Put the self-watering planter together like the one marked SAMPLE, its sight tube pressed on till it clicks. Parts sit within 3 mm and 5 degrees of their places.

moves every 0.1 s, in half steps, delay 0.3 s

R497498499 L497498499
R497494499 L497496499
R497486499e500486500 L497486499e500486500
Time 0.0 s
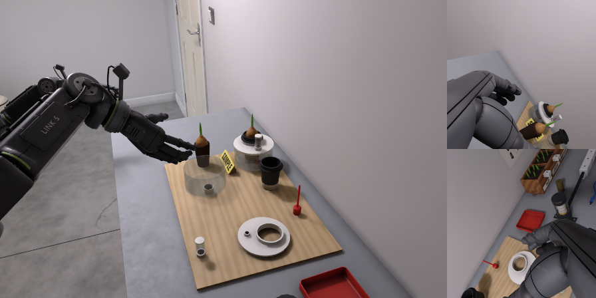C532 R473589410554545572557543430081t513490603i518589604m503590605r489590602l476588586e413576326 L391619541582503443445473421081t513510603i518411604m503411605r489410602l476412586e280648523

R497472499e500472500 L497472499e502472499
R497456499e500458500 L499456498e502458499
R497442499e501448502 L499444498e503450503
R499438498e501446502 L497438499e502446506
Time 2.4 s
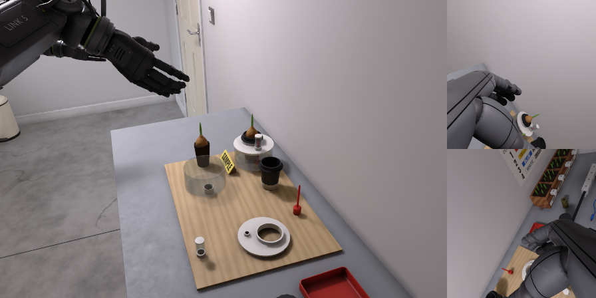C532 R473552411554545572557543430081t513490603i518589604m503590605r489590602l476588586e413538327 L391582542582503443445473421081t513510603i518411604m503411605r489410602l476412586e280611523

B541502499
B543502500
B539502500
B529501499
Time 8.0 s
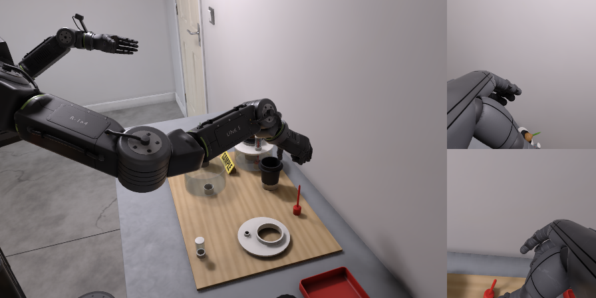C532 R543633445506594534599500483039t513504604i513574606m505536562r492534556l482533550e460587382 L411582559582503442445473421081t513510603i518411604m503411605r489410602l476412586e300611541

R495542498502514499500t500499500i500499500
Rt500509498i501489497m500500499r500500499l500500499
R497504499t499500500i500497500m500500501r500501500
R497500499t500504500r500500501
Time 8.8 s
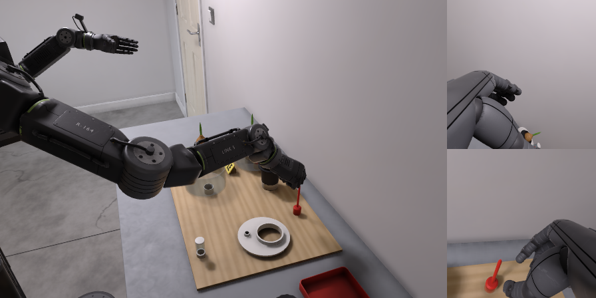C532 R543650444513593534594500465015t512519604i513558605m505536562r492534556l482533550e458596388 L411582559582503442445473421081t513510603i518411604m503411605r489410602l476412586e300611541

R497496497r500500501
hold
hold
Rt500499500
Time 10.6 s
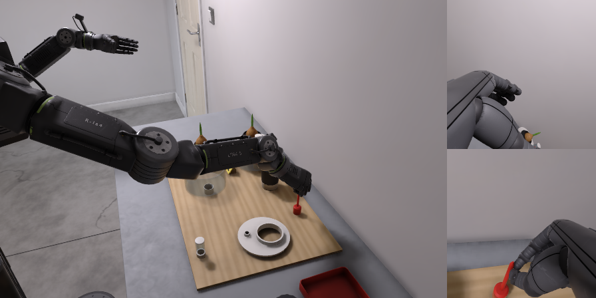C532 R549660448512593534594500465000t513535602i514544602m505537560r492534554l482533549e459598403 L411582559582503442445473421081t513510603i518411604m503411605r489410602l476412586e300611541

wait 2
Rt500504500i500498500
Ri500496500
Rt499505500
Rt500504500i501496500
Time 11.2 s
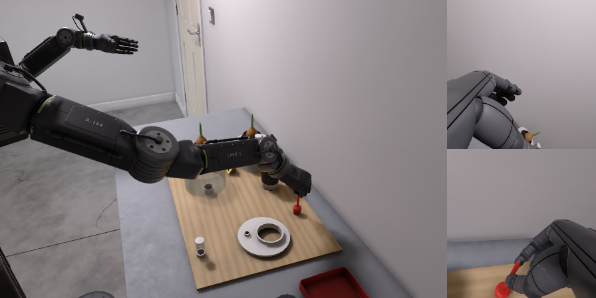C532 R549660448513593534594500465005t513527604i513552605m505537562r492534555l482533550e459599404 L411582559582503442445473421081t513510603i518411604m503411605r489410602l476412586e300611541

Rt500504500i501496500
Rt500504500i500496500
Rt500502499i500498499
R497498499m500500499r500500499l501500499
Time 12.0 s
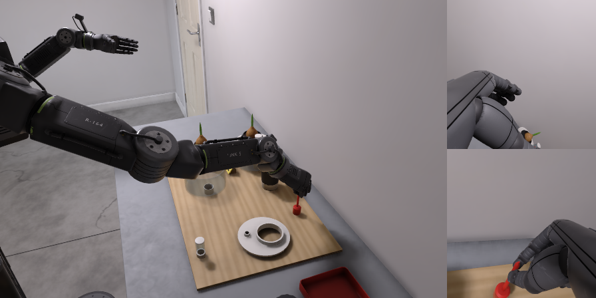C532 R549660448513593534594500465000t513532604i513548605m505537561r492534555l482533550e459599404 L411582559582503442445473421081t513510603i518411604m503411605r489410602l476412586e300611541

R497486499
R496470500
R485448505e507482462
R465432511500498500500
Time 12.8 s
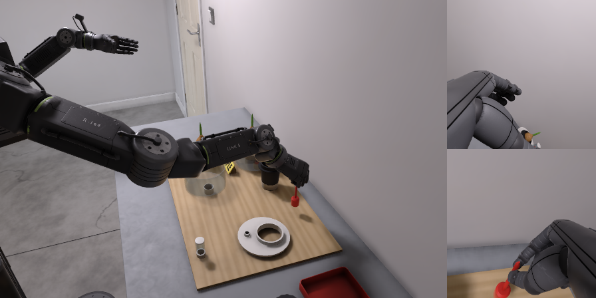C532 R546651450513593534594499466000t513532604i514548605m505537560r492534553l482533548e459596397 L412582559582503442445473421081t513510603i518411604m503411605r489410602l476412586e300611541

R379470548501472502500
R377474549501470502500e493490464
R377476549501470502500
R377476549499468503500
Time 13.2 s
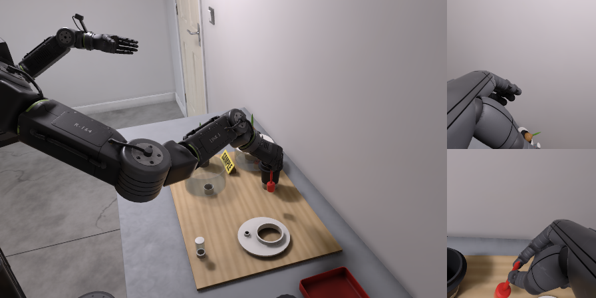C532 R527643457510593535597498477000t513532604i514548605m505537560r492534553l482533548e458595385 L411582559582503442445473421081t513510603i518411604m503411605r489410602l476412586e300611541

R376478550499468503500
R377482549499470503500
R385490546501472502500
R398498540501474502500
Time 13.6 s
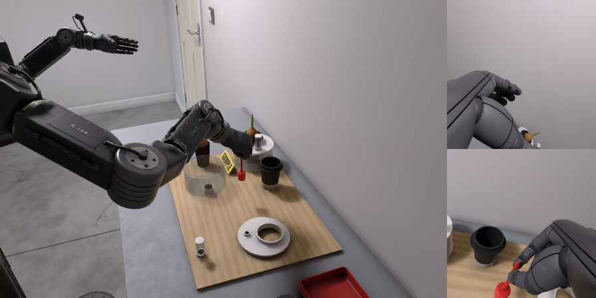C532 R506639466503593536600498495000t513532604i514548605m505537560r492534553l482533548e456594379 L411582559582503442445473421081t513510603i518411604m503411605r489410602l476412586e300611541

R423506529501478502500
R449512518501484502500
R474510509
Re503496503
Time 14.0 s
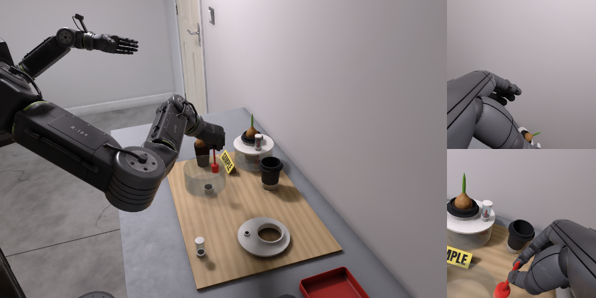C532 R486637474497593536599499511000t513532604i514548605m505537560r492534553l482533548e456596379 L411582559582503442445473421081t513510603i518411604m503411605r489410602l476412586e300611541

hold
hold
hold
R499508498
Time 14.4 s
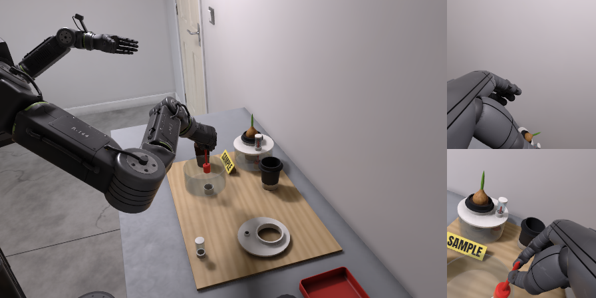C532 R482639476495593536599499516000t513532604i514548605m505537560r492534553l482533548e455597380 L411582559582503442445473421081t513510603i518411604m503411605r489410602l476412586e300611541

R498520496
R498540496
R500558496
R501568497
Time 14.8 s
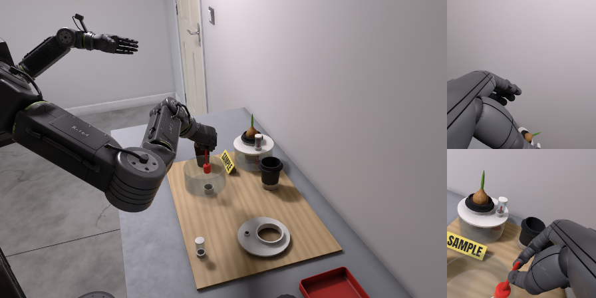C532 R482640476495593536599499516000t513532604i514548605m505537560r492534553l482533548e455597380 L411582559582503442445473421081t513510603i518411604m503411605r489410602l476412586e300611541

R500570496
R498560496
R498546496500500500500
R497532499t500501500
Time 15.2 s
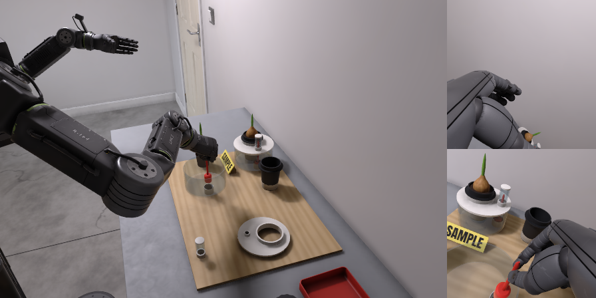C532 R482652476494593536599500516000t513532604i514548605m505537560r492534553l482533548e453601381 L411582559582503442445473421081t513510603i518411604m503411605r489410602l476412586e300611541

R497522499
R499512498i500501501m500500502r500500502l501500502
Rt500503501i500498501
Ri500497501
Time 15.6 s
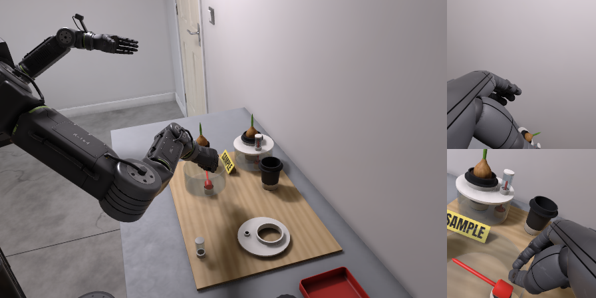C532 R482658475494593536599500516000t513533604i514546605m505537560r492534553l482533548e452604381 L411582559582503442445473421081t513510603i518411604m503411605r489410602l476412586e300611541

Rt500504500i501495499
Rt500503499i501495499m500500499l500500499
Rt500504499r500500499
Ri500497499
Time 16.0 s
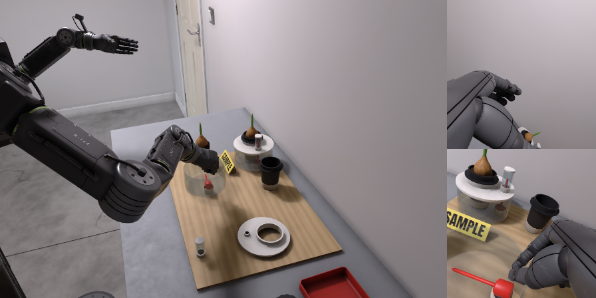C532 R482659475494593536599500516000t513535605i514545606m505537562r492534555l483533550e451604381 L411582559582503442445473421081t513510603i518411604m503411605r489410602l476412586e300611541

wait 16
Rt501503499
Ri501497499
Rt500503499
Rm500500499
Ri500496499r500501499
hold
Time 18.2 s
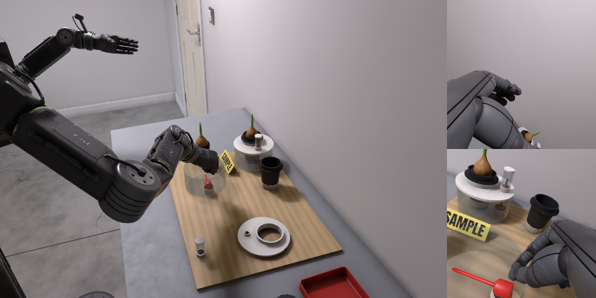C532 R482659475494593536599500516000t512535605i514544606m505537561r492534554l482533549e451604381 L411582559582503442445473421081t513510603i518411604m503411605r489410602l476412586e300611541

R498498501496500500500t500499499i500500499
R497498503491500500500t500493500i499506500m500500501r500500501l500500501
R497498508484500498500t500491499i498512500m500500502
R497498512480500498500t500493500i498512501
R496496517472500497500i499506499r500500501
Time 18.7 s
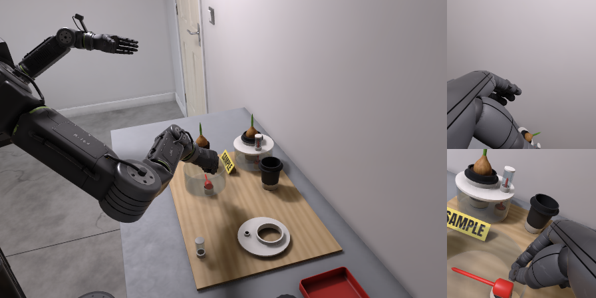C532 R482659475494594534599500516000t512534605i514544606m505537560r492534554l482533549e451604382 L411582559582503442445473421081t513510603i518411604m503411605r489410602l476412586e300611541

R495496519471498498500
R495498524468498497500
R494498527468500497500e511500571
R491498534468500497500e524474581
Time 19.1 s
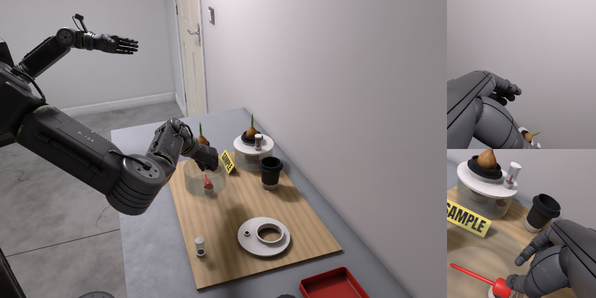C532 R482659477496598521599501516007t512526605i513553606m505537562r492534555l482533550e453605387 L411582559582503442445473421081t513510603i518411604m503411605r489410602l476412586e301611541

R491498534469498498500e543432595
R494498531468498497500e548402601
R498496525468500497500e539396605
R500496520468502497500e521408604
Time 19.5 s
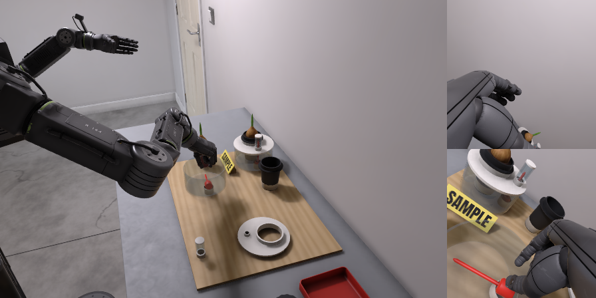C532 R480660483497600500598503517007t512526605i513553605m505537562r492534555l482533550e457601404 L411582559582503442445473421081t513510603i518411604m503411605r489410602l476412586e300611541

R501496517468500497500e506424598
R500496515471500498500e494440592
R498496512473500499500e488456577
R500496509480500498500e486472558
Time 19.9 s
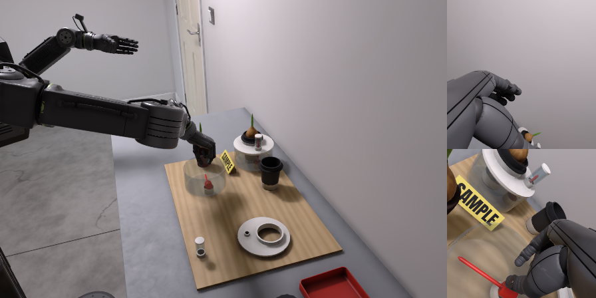C532 R480660487500598481599504516007t512526605i513553605m505537562r492534555l482533550e462585421 L411582559582503442445473421081t513510603i518411604m503411605r489410602l476412586e300611541

R498496505487500499500e489484540
R498498501493500499500
hold
hold
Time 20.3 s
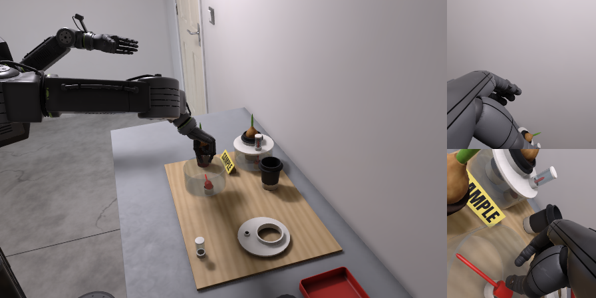C532 R480659489501595468599505516007t512526605i513553605m505537562r492534555l482533550e460579432 L411582559582503442445473421081t513510603i518411604m503411605r489410602l476412586e300611541

hold
hold
hold
R501500497
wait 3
R498510496e496498506
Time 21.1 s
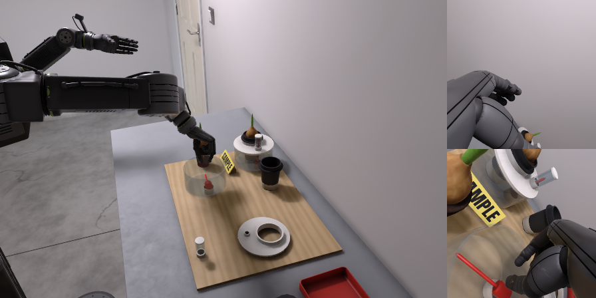C532 R480660489501594466599505516007t512526605i513553605m505537562r492534555l482533550e460579433 L411582559582503442445473421081t513510603i518411604m503411605r489410602l476412586e300611541

R498526494e492498517
R500546496e485508526
R498562496e481526526
R499568498e477540523
R498566496e478546519
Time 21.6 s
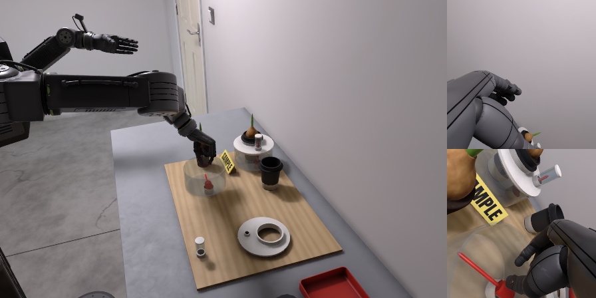C532 R480663489501594466599505516007t512526605i513553605m505537562r492534555l482533550e459578434 L411582559582503442445473421081t513510603i518411604m503411605r489410602l476412586e300611541

R498554496e480538513
R498538496
R499522498
R499508498
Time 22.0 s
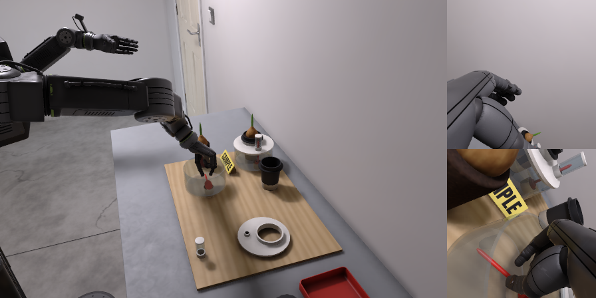C532 R480674489501594466599505516007t512526605i513553605m505537562r492534555l482533550e456584439 L411582559582503442445473421081t513510603i518411604m503411605r489410602l476412586e300611541

hold
hold
Rt500504500i500497500
Rt501506500i501495500
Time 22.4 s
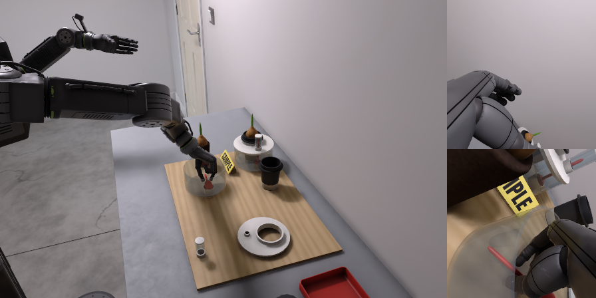C532 R480678489501594466599505516007t512526605i513553605m505537562r492534555l482533550e454588440 L411582559582503442445473421081t513510603i518411604m503411605r489410602l476412586e300611541

R498500496t501506500i501494500
Rt500506500i501494500
Rt500506500i501494500
Rt500502499i500497499
Rt500503498i500497498m500500499r500500499l500500499
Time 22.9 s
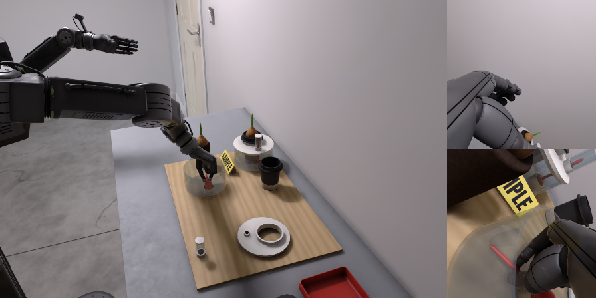C532 R480678489501594466599505516000t513531605i514548606m505537562r492534555l482533550e454588440 L411582559582503442445473421081t513510603i518411604m503411605r489410602l476412586e300611541

Rm500500498
Rr500500498
Rl500500499
hold
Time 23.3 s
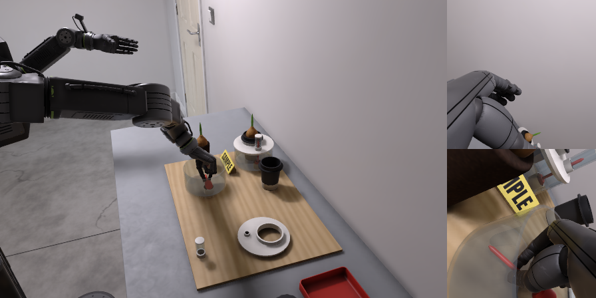C532 R480679489501594466599505516000t513532604i514547605m505537562r492534555l482533549e454588440 L411582559582503442445473421081t513510603i518411604m503411605r489410602l476412586e300611541

hold
R499486498
R499470498
R500446496
R500424496
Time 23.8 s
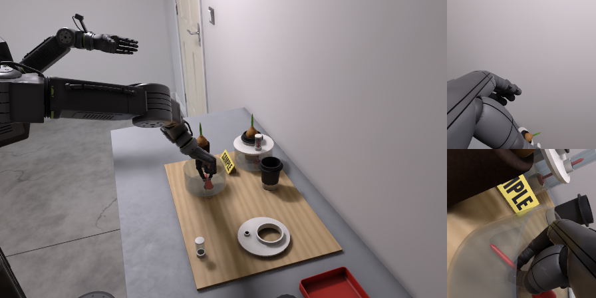C532 R480678489501594466599505516000t513532604i514547605m505537561r492534553l482533549e454587440 L411582559582503442445473421081t513510603i518411604m503411605r489410602l476412586e300611541

R500412496e524434485
R499410498e518422496
R499424498e512432502
R499444498e506448504
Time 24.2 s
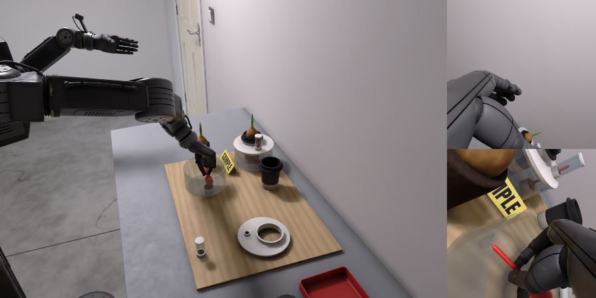C532 R480669488501594467599504516000t512532604i514547605m505537561r492534553l482533548e458579436 L411582559582503442445473421081t513510603i518411604m503411605r489410602l476412586e300611541

R499468498e502470504
hold
hold
hold
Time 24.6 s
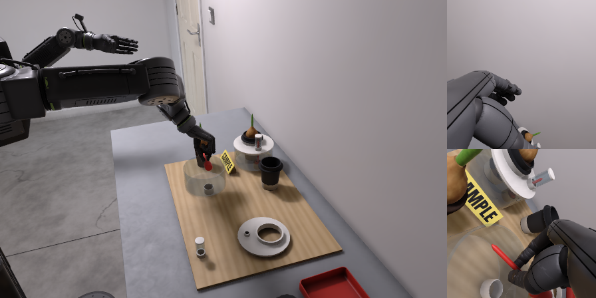C532 R480657488501594467599504516000t512532604i514547605m505537561r492534553l482533548e460570436 L411582559582503442445473421081t513510603i518411604m503411605r489410602l476412586e300611541

R499498494504502498500
R501498493508504499500
R503496488517508495500
R506496484525512493500
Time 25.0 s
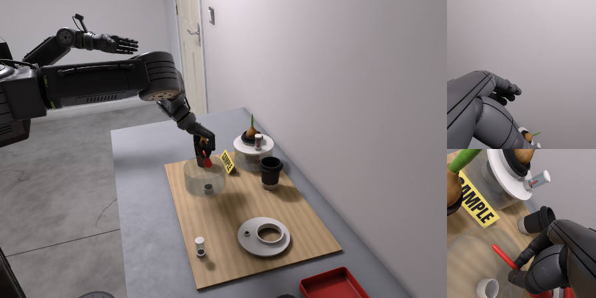C532 R480655489501594467599505516000t512532604i514547605m505537561r492534553l482533548e460569436 L411582559582503442445473421081t513510603i518411604m503411605r489410602l476412586e300611541

R506494478531514491500
R509494474535516489500t501502500i500498500m500500499
R511494469536516488500
R513494466538516488500e516498443
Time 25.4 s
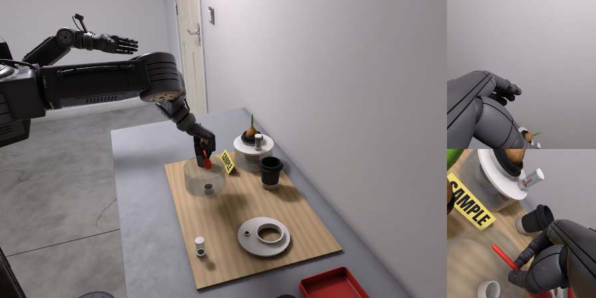C532 R481655487503597477599500511000t512532604i514547605m505537561r492534553l482533548e462568431 L411582559582503442445473421081t513510603i518411604m503411605r489410602l476412586e300611541

R516492461538516488500e515500439
R517490458536518488500t500502499i501498499e512504438
R518490455536518488500i500498499e511506434
R519490454536516488500e508508433
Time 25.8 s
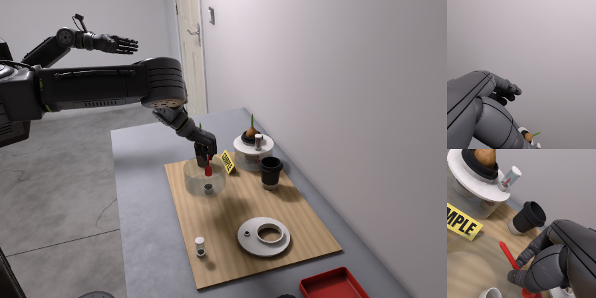C532 R483654483508600499600492500000t513533604i514545605m505537560r492534553l482533548e465568421 L411582559582503442445473421081t513510603i518411604m503411605r489410602l476412586e300611541

R519492453539516490500i500499500
R520494452539516490500
R520496452538518488500t499502501i500497501m500500503r500500502l500500502e496534421
R520496452536518488500e491542419
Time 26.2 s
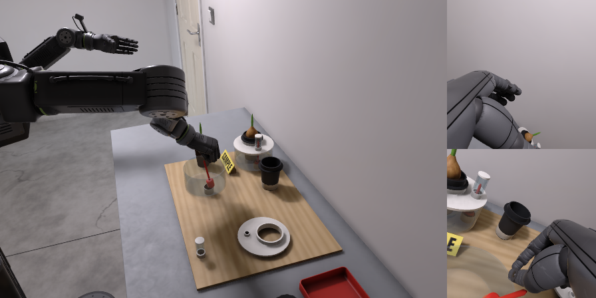C532 R487652476516597520598486487000t513534604i514545605m505537560r492534553l482533548e467569409 L411582559582503442445473421081t513510603i518411604m503411605r489410602l476412586e300611541

R520498450536518488500t499503501e485546421
R520502452536516488500t500503499m500499500l501500500e482544429
R519504454536516487500i501496499m500500499r500500499l501500499e480542439
R514506468526512491500t501503498m500500498l500500498e483534457
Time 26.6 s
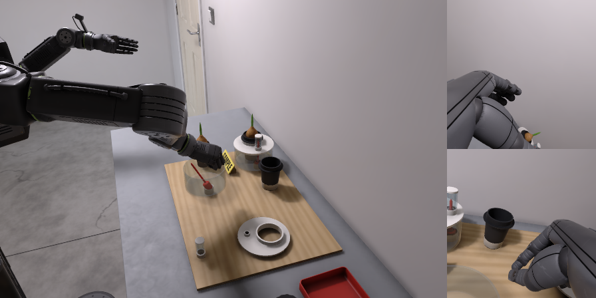C532 R491651469525588539595484473000t512534605i514544605m505537562r492534555l482533550e466575395 L411582559582503442445473421081t513510603i518411604m503411605r489410602l476412586e300611541

R507502482r500500498e490518478
R501500493506502498500
R499498498m500500499
hold
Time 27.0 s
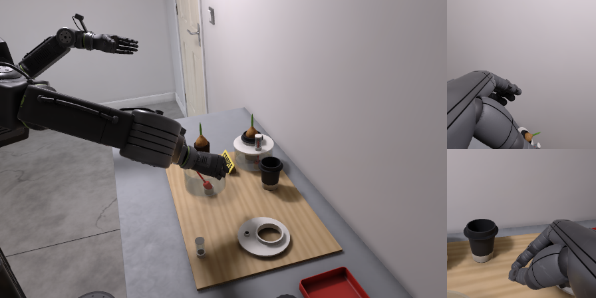C532 R494652463534579552592485463000t512534605i514544606m505537561r492534555l482533549e463581387 L411582559582503442445473421081t513510603i518411604m503411605r489410602l476412586e300611541

hold
R496498500497498499500t500502499i500498499
R492498501495494498500t500497500i499504500m500500501r500500501e497508499
R485496505487486495500t500490500i499511500m500500502r500500502l501500501e496510495
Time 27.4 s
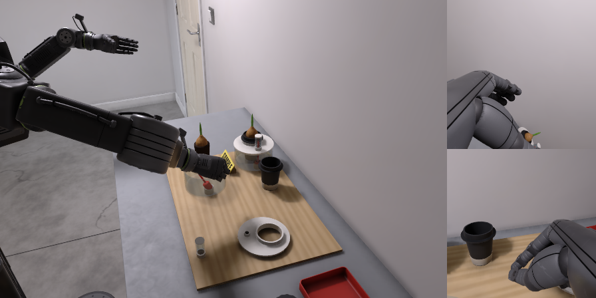C532 R495652462535577553591485462000t513534604i514543605m505537560r492534553l482533548e463581385 L411582559582503442445473421081t513510603i518411604m503411605r489410602l476412586e300611541

R479498507481480491500t500488500i499514500
R472496510476476489500i499511500
R464496513474474490500m500500501l500500501
R457494517471472489500
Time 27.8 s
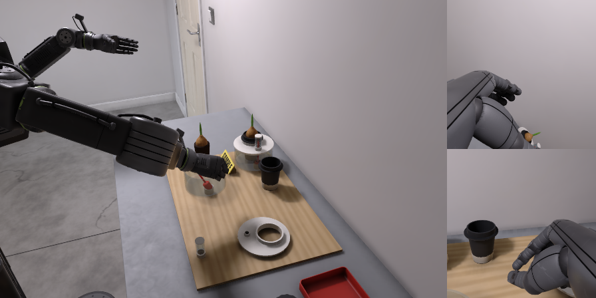C532 R493652463534579551593481467001t513529604i514549605m505537561r492534554l482533549e463582385 L411582559582503442445473421081t513510603i518411604m503411605r489410602l476412586e300611541

R450494520471472489500
R447496519474472490500
R447496519476474489500
R449496518476476491500
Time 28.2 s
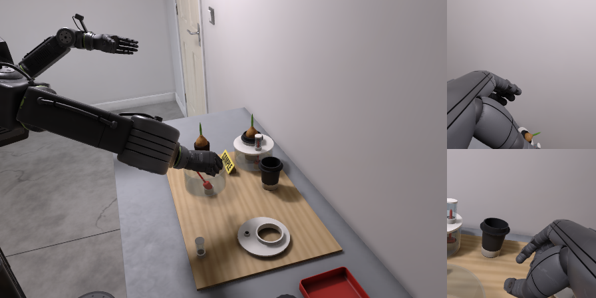C532 R487651465532584543595471487013t513522604i513557605m505537562r492534555l482533550e463582386 L411582559582503442445473421081t513510603i518411604m503411605r489410602l476412586e300611541

R453498516479478492500e489534496
R459498516482480495500e470568472
R464498512484482494500e458584459
R466496508483482492500e456580465
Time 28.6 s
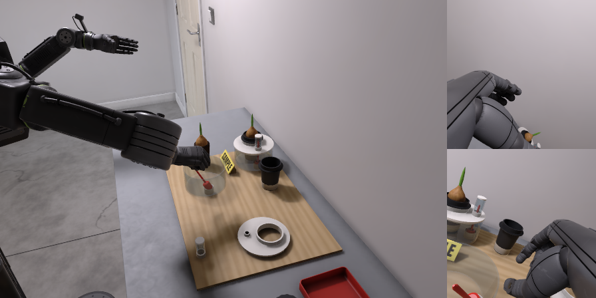C532 R478651468532588534593464507013t513521604i513557605m505537562r492534555l482533550e463583390 L411582559582503442445473421081t513510603i518411604m503411605r489410602l476412586e300611541

R466496508481480491500e457570475
R467498510480480489500e465556485
R467498510478478490500e475540493
R470498511478476490500e486524502
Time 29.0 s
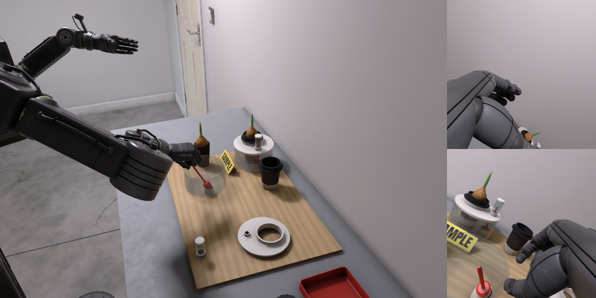C532 R470650471532591527589462523013t513521604i513557605m505537562r492534555l482533550e456598384 L411582559582503442445473421081t513510603i518411604m503411605r489410602l476412586e300611541

R472498510478476490500e492516506
R479498507483482492500e496508506
R486498502489488494500e497506503
hold
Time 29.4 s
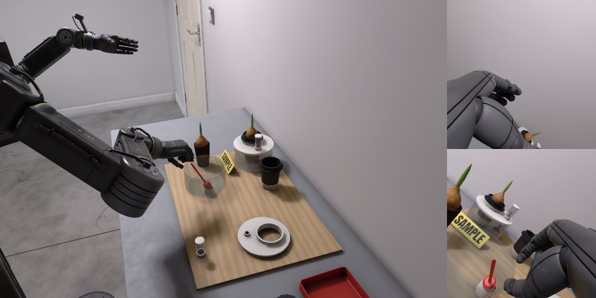C532 R465650473534592519582461541013t513521604i513557605m505537562r492534555l482533550e453603383 L411582559582503442445473421081t513510603i518411604m503411605r489410602l476412586e301611541

R496498500497496499500
hold
hold
R499500498
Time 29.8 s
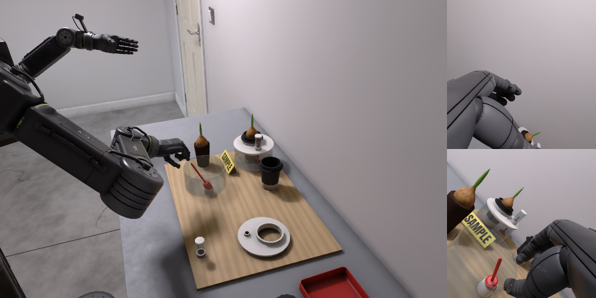C532 R463650473536592516579461547013t513521604i513557605m505537562r492534555l482533550e452604383 L411582559582503442445473421081t513510603i518411604m503411605r489410602l476412586e301611541

R502500499t500503500i500497500
R507500506i500498500
R513502514m500500499r500500499l500500499
R520510522499502498500t500503500i500497500m500499500r499500500l500501500
R526520526t500501500m500500499
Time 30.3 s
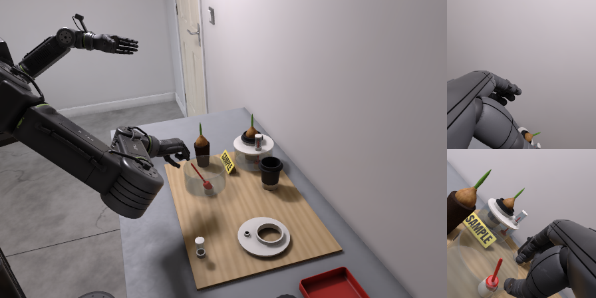C532 R464650473536592516579461548012t513522604i513556605m505537562r492534555l482533550e452604383 L411582559582503442445473421081t513510603i518411604m503411605r489410602l476412586e301611541

R527532521i500498500m500500501r500500501l500500501
R522538515t500502500i500498500m500501500l500499500
R516536506m500500499r500500499l500500499
R510528502t500501500i500498500m499500500r500499500l501500500
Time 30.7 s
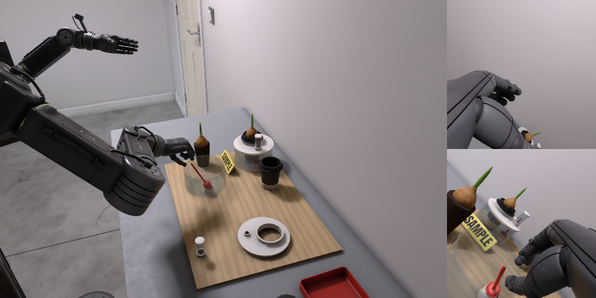C532 R468654478536592515579461547007t513525604i513553605m505536562r491534555l482533550e452606388 L411582559582503442445473421081t513510603i518411604m503411605r489410602l476412586e301611541

R504516500i499500500m500500501r500499500
R502506499i500501500m500500501r500500501l500500501
hold
hold
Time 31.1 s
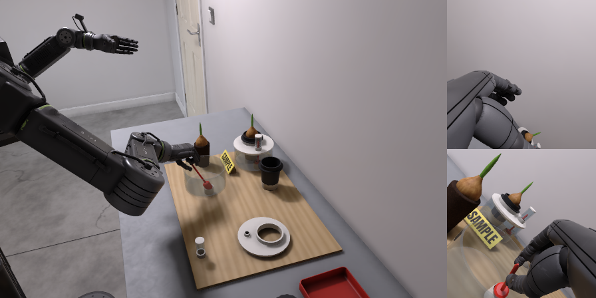C532 R471659479536592515579461547005t513527604i513552605m505537562r492534555l482533550e451607389 L411582559582503442445473421081t513510603i518411604m503411605r489410602l476412586e300611541

hold
Rt499504500i500495500
hold
Rt500504500i501494500
Rt500504500i501494500
Rt501504500i501494500
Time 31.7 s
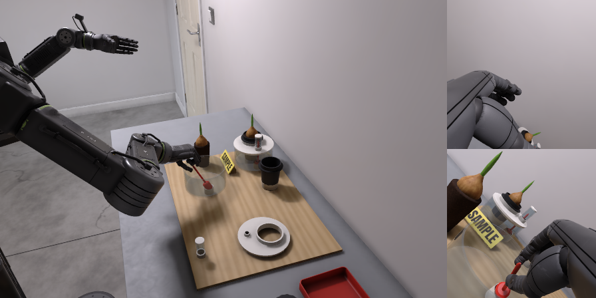C532 R471659479536592515579461547005t513527604i513552606m505537562r492534556l482533550e451608389 L411582559582503442445473421081t513510603i518411604m503411605r489410602l476412586e300611541

Rt500502500i500496499
Rt500502499m500500499r500500499l500500499
Rm500500498r500500498
Rl501500498
